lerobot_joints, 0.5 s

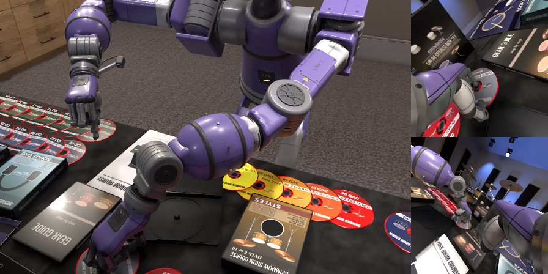R joints 168 83 -138 119 -92 18 -172, 549 -251 144, 35 30 -89, 79 42 45, 0, tips 21 44 80, 18 48 125, 6 44 74, -10 40 66. L joints 112 -7 -73 34 60 -53 13, 715 -88 -4, -3 1 -100, -88 47 3, 23, tips 17 -20 107, 17 -73 107, 6 -44 74, -10 -40 66. Torso joints 258. Camera 1038 244 585, -75 -34 -57, -41 91 0
{"right_j1.pos": 168.4, "right_j2.pos": 83.0, "right_j3.pos": -138.2, "right_j4.pos": 118.9, "right_j5.pos": -91.5, "right_j6.pos": 17.9, "right_j7.pos": -171.8, "right_grip.pos": 0, "right_thumb_x.pos": 21.0, "right_thumb_y.pos": 43.9, "right_thumb_z.pos": 80.3, "right_index_x.pos": 17.7, "right_index_y.pos": 47.7, "right_index_z.pos": 124.5, "right_middle_x.pos": 6.3, "right_middle_y.pos": 43.6, "right_middle_z.pos": 74.4, "right_ring_x.pos": -10.2, "right_ring_y.pos": 40.1, "right_ring_z.pos": 65.7, "left_j1.pos": 112.1, "left_j2.pos": -6.6, "left_j3.pos": -73.4, "left_j4.pos": 33.6, "left_j5.pos": 59.6, "left_j6.pos": -53.4, "left_j7.pos": 13.2, "left_grip.pos": 24, "left_thumb_x.pos": 16.8, "left_thumb_y.pos": -19.8, "left_thumb_z.pos": 106.7, "left_index_x.pos": 16.8, "left_index_y.pos": -72.8, "left_index_z.pos": 107.0, "left_middle_x.pos": 6.0, "left_middle_y.pos": -43.9, "left_middle_z.pos": 74.4, "left_ring_x.pos": -9.6, "left_ring_y.pos": -40.0, "left_ring_z.pos": 66.3, "t1.pos": 258.1}

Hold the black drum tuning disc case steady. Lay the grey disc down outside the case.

{"right_j1.pos": 168.4, "right_j2.pos": 82.9, "right_j3.pos": -138.2, "right_j4.pos": 118.8, "right_j5.pos": -91.4, "right_j6.pos": 17.8, "right_j7.pos": -171.8, "right_grip.pos": 0, "right_thumb_x.pos": 20.9, "right_thumb_y.pos": 44.3, "right_thumb_z.pos": 80.0, "right_index_x.pos": 17.3, "right_index_y.pos": 47.7, "right_index_z.pos": 124.4, "right_middle_x.pos": 5.8, "right_middle_y.pos": 43.7, "right_middle_z.pos": 74.3, "right_ring_x.pos": -10.2, "right_ring_y.pos": 40.1, "right_ring_z.pos": 65.6, "left_j1.pos": 115.1, "left_j2.pos": -16.7, "left_j3.pos": -69.3, "left_j4.pos": 11.0, "left_j5.pos": 65.0, "left_j6.pos": -48.6, "left_j7.pos": -1.0, "left_grip.pos": 25, "left_thumb_x.pos": 16.9, "left_thumb_y.pos": -19.7, "left_thumb_z.pos": 106.5, "left_index_x.pos": 16.7, "left_index_y.pos": -73.6, "left_index_z.pos": 107.5, "left_middle_x.pos": 6.0, "left_middle_y.pos": -43.8, "left_middle_z.pos": 74.0, "left_ring_x.pos": -9.7, "left_ring_y.pos": -40.1, "left_ring_z.pos": 66.0, "t1.pos": 258.2}
